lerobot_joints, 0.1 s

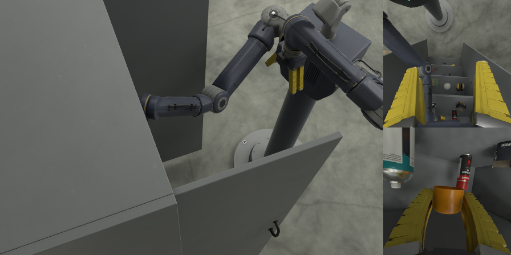R joints 72 -8 18 60 9 -67 5, 976 -243 1283, 95 0 -30, 0 100 0, 63. L joints 136 21 -81 100 -89 130 -151, 363 38 1448, 0 0 -100, 22 97 0, 110. Camera 1181 417 2621, -33 -34 -88, -72 70 0
{"right_j1.pos": 71.8, "right_j2.pos": -8.3, "right_j3.pos": 18.4, "right_j4.pos": 60.2, "right_j5.pos": 9.5, "right_j6.pos": -67.2, "right_j7.pos": 4.5, "right_grip.pos": 57, "left_j1.pos": 135.6, "left_j2.pos": 20.9, "left_j3.pos": -81.4, "left_j4.pos": 100.1, "left_j5.pos": -89.2, "left_j6.pos": 130.1, "left_j7.pos": -151.4, "left_grip.pos": 100}

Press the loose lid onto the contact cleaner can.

{"right_j1.pos": 73.7, "right_j2.pos": -6.4, "right_j3.pos": 19.2, "right_j4.pos": 59.1, "right_j5.pos": 8.9, "right_j6.pos": -67.9, "right_j7.pos": 5.2, "right_grip.pos": 48, "left_j1.pos": 135.6, "left_j2.pos": 20.9, "left_j3.pos": -81.4, "left_j4.pos": 100.1, "left_j5.pos": -89.2, "left_j6.pos": 130.1, "left_j7.pos": -151.4, "left_grip.pos": 100}
